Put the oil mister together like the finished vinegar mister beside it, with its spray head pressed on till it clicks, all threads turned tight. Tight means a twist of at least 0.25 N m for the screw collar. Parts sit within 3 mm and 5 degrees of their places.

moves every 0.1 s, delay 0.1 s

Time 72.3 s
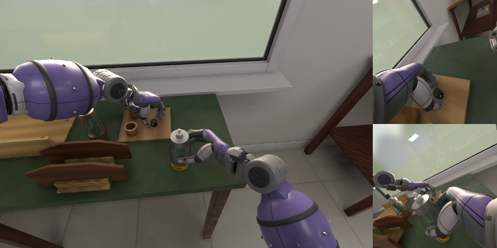C547 R496601320411545504504500600053t515512624i520579625m504580626r488577622e565604228 L470611360500600500439500421034t515475623i523426625m506426624r490460565e417534284

Lt499513502i501494501r500500502
Lt500499501i501502500m500504500
Li500505500m500505500
Lm500505500
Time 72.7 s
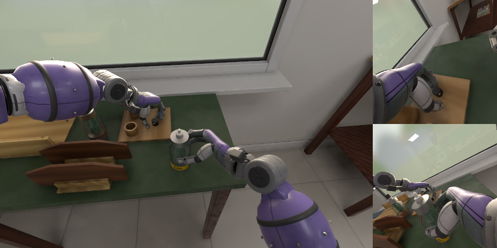C547 R496601320411545504504500600053t515512624i520579625m504580626r488577622e565604228 L470612360500600500439500420042t515481624i524425625m506425625r490460566e417534284

Lt500495500i500504500m500505500
Li500505500m500505500
Lt499496500m500505500
Lt499496500i500505500m500505500
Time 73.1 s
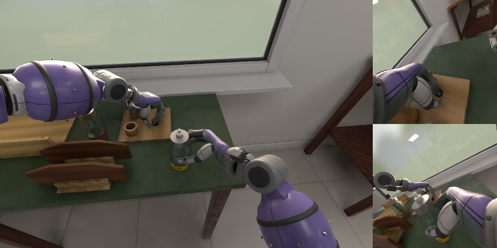C547 R496601320411545504504500600053t515512624i520579625m504580626r488577622e565604228 L470612360500600500439500420028t516475624i524431625m506432625r490460566e417534284

Lt500496500i500505500m500505500
Lt500496500i500505500m500505500
Lt500498500i500503500m500505500
Lt500501500i500499500m500506500
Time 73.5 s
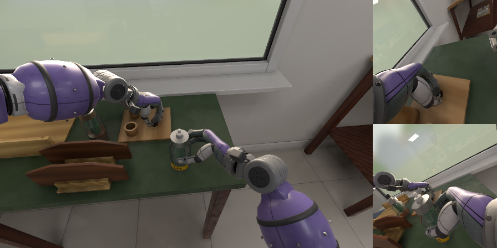C547 R496601320411545504504500600053t515512624i520579625m504580626r488577622e565604228 L470612360500600500439500420019t515471625i524436626m506438626r490460566e417534284

Lt501492498i499504499m500503498
Lt502477492i498511496m499508495r500500497
Lt502474491i498512496m499508495
L500499500t503474490i498513495m499511495r500500497
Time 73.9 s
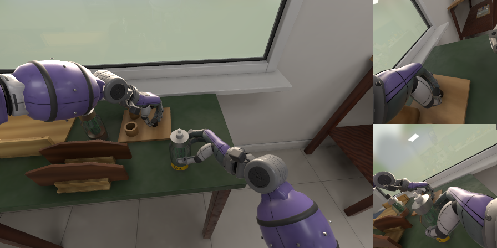C547 R496601320411545504504500600053t515512624i520579625m504580626r488577622e565604228 L470612360500600500439500420016t515470624i524437625m506440625r490460566e417534284

L500493500t503474490i498515495m500511495r500500497e500491501
L500484500500501500500r500500497
L502469499500504500500r500500497
L503459496500508500500r500500497
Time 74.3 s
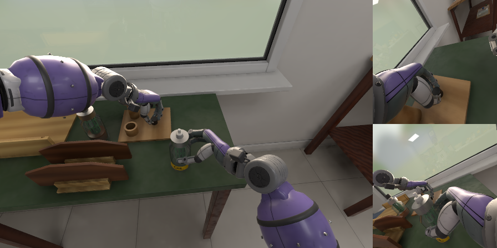C547 R496601320411545504504500600053t515512624i520579625m504580626r488577622e565604228 L470608359500600500439500421014t515468624i524437625m506441624r490460561e417531284

L506451491500510500500t503472489i497516495m499512495
L509450486500511500500i497516494r500499497e489476492
L514452479499512500500t504469486i497518493m499513493e492473493
L518456472499512500500t505466484i497520492m499515492
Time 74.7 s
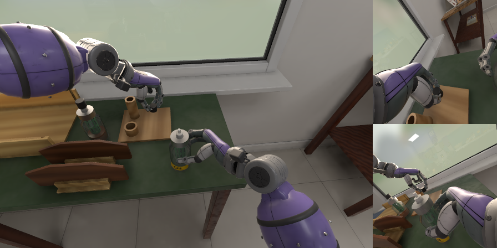C547 R496601320411545504504500600053t515512624i520579625m504580626r488577622e565604228 L473589356500600501429501429014t515468624i524437626m506441625r490460558e412523282

L523462466499512500500t505464483i497521492m499516492r500499499
L525469461499512500500i496521491m500514493
L528478457499512500500i494522491r500498499
L529485456499512500500t505465483i493526489m501510495e498486495
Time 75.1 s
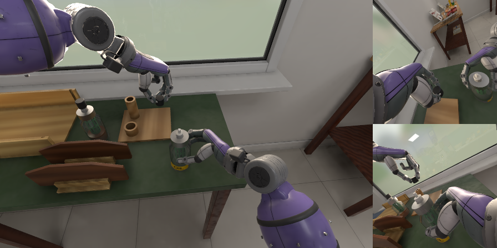C547 R496601320411545504504500600053t515512624i520579626m504580626r488577622e565604228 L481573342500600501418500443009t515465623i527436626m504447623r490458556e409514278

L528494458499511500500t505469485i492532487m500505499e501490498
L526502461499510500500i494534485m500500502e503493500
L518507472499508499500e502499501
L509508486499505499500
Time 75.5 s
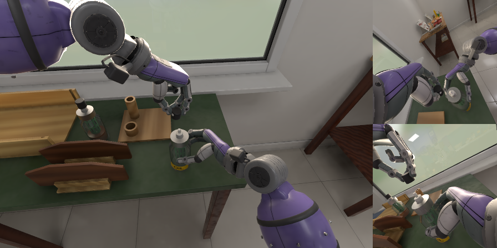C547 R496600320411545504504500600053t515512624i520579626m504580626r488577622e565604228 L493569325499600501410500457004t514462622i528434627m506452621r490457556e409509277

L504506494t506476489i492530488m500497502
L502504498500501500500t506479491i493528488m501495503
L501503499
Li489527489
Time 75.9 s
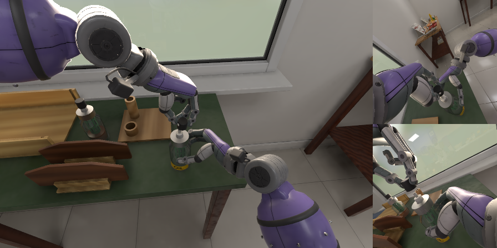C547 R496600320411545504504500600053t515512624i520579626m504580626r488577622e565604228 L496572320500600500408500461004t513462622i531436626m505451622r490457556e409509277

Lt509479492i487525489m500499501
hold
Lt508479491m500496502
Rt502542487i500478495r500494499 Lt503478490i500531488m501488506
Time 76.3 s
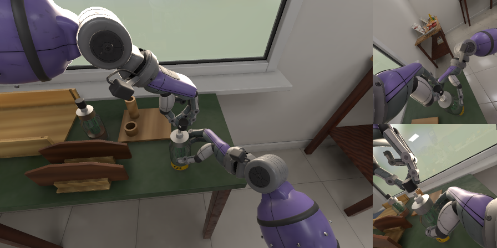C547 R496600320411545504504500600053t515512624i520579626m504580626r488577622e565604228 L496572320500600500408500461005t518463623i520431627m505455620r490457556e409509277

Lt500477490i503530489m501485507
Lt498478490m501495502
Li501528489m501494499
Lt499478491m502492499
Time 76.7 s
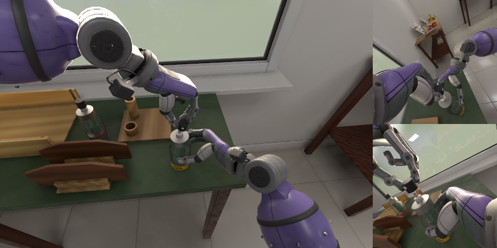C547 R496600320411545504504500600053t515512624i521579625m504580625r488577622e565604228 L496572320500600500408500461010t519464623i516433626m506445625r490457556e409509277

Li501527490m502492499
Lt506480492i490523491m501492499
Lt511485495i489518493m500491501
Lt514487496i493518493m500494501
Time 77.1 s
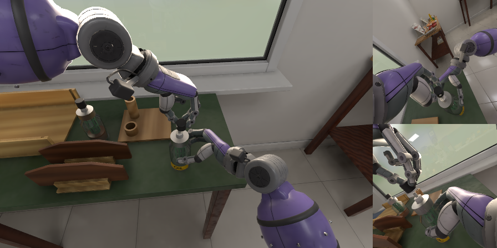C547 R496600320411545504504500600053t515512624i521579625m504580625r488577622e565604228 L496572320500600500408500461010t508461622i528437626m508436623r490457556e409509277

Lt514486495i496519493
hold
hold
hold
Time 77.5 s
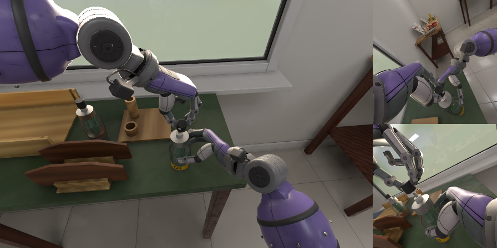C547 R496600320411545504504500600053t515512624i521579625m504580625r488577622e565604228 L496572320500600500408500461018t517466624i523436626m508431624r490457556e409509277

hold
L498502503498500500500
L495503506496500500500
L496505506496500500500
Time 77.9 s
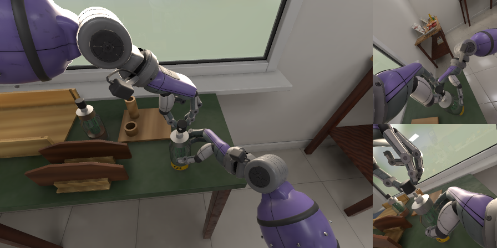C547 R496600320411545504504500600052t515512624i521579625m504580626r488577622e565604228 L495572321500600499408500461019t519467624i523436626m508431624r490457556e409510277

L498505503
L499507501
L499508501
L500508501
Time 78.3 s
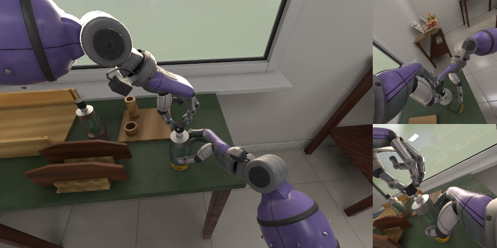C547 R496600320411545504504500600052t515512624i521579625m504580625r488577622e565604228 L494574322500600496408498461019t519467624i523436626m508431624r490457556e409512278

L500508500
L500507499
hold
hold
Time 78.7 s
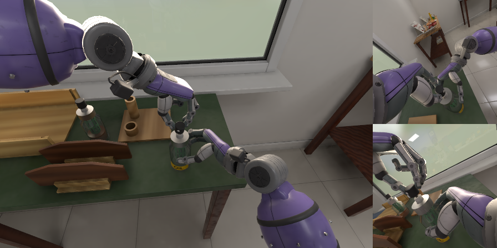C547 R496600320411545504504499600052t515512624i521579625m504580625r488577622e565604228 L494576322500600496408499461018t519466624i523436626m508431624r490457556e409513278

L500504500
L499503500499500500500
L499503501497497498500
L498503502495494496500
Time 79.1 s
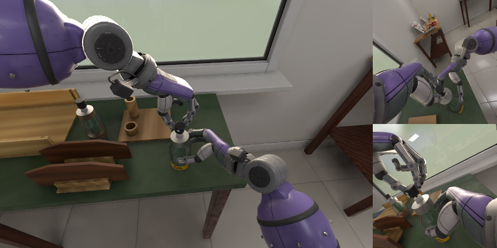C547 R496600320411545504504499600052t515512624i521579625m504580625r488577622e565604228 L494575322500600496408499461018t519466624i523436626m508431624r490457556e409513278

L497504502493492494500
L497504502493492494500
L497504501493492494500
L498504501494492494500
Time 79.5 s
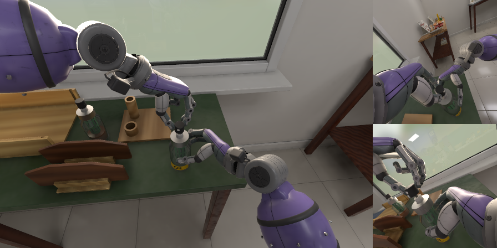C547 R496600320411545504504499600052t515512624i521579625m504580625r488577622e565604228 L493576323509599488412502452018t519466624i523436626m508431624r490457556e407516277

L498504501496494496500e497502498
hold
hold
hold
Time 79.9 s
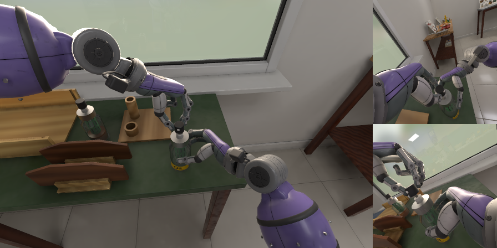C547 R496601320411545504504499600052t515512624i521579625m504580625r488577622e565604228 L493576323515597483417504445018t519466624i523436626m508431624r490457556e406518277

L500501500
hold
L501501500
hold
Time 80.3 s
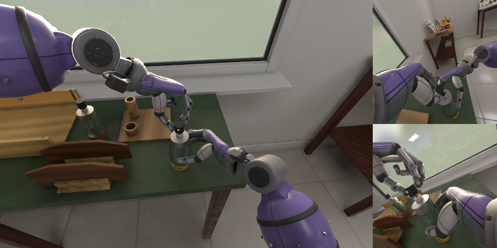C547 R496601320411545504504500600052t515512624i521579625m504580625r488577622e565604228 L493576323515597483417504445018t519466624i523436626m508431624r490457556e405518277

hold
L500501500t502491497i499510497
Lt501500500i500501500
Lt500501500i500499500m500499500
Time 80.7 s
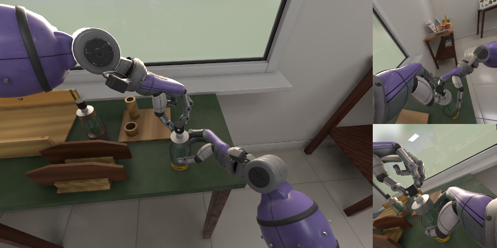C547 R496601320411545504504500600052t515512624i521579625m504580625r488577622e565604228 L493576323515597483417503445018t519467624i523436626m508431624r490457556e406517277

Lt500501500i500498500m500498500
Lt500502500i499498500m500497500
Lt500503500i499498500m500496500
Lt498510500i500491499m500492500r500502504
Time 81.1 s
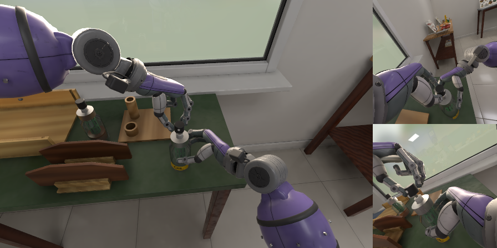C547 R496601320411545504504500600052t515512624i521579625m504580625r488577622e565604228 L493577323515597483416503445023t519469624i523434626m508429624r490457556e405518277

Lt497509500i501493499m499494501r500501505
Lt497507500m499498501r500501505
Lt498503500m499502501r500501506
L501500499501500501500m499504500
